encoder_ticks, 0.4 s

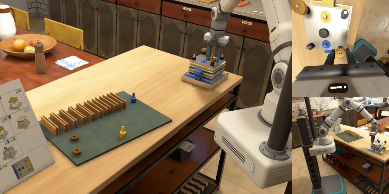R joints 9 41 94 1 46 39, 634 -84 143, 0 1 -100, -75 -67 0, 35. Torso joints 550. Base. Camera -692 854 775, 80 -36 -48, -38 -92 5
2145,2512,3112,2055,2571,2495,35,550,0,0,2048

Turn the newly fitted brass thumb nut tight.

2145,2514,3109,2056,2576,1879,35,550,0,0,2048
